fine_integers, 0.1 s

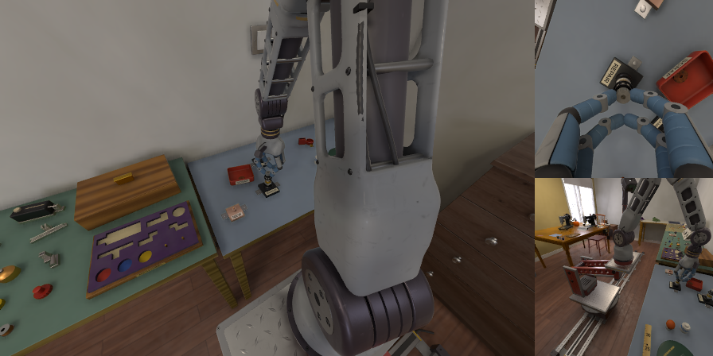R 736 -117 91, 0 -1 -100, 84 54 0, 14, tips 18 -15 146, 18 15 146, -18 6 143, -18 -6 143. Base. Head -31 45. Camera 306 149 549, 61 -36 -71, -51 -86 0
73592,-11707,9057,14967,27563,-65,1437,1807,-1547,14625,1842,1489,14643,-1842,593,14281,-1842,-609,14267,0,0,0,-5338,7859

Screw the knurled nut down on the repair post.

72723,-11997,9058,21498,22850,52,5,1821,-395,14151,1842,-95,14029,-1842,5,13992,-1842,-23,13979,7,5,0,-5351,7838
